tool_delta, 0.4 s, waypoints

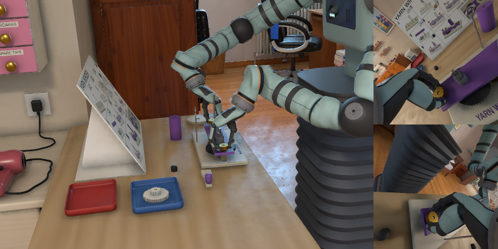R 55 469 1344, 0 100 0, 70 0 -71, 18, tips 11 24 104, 20 55 106, 5 55 105. L 75 469 1128, 1 100 1, 97 -1 25, 18, tips 13 -23 104, 20 -55 106, 5 -53 105. Base. Camera 529, -2 34 94, 100 6 0

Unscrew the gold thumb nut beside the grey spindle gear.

R500500500500500463486t504516495i498489497m500492497 L501501500501499462486t502482494i499509498m500506498 B500500500
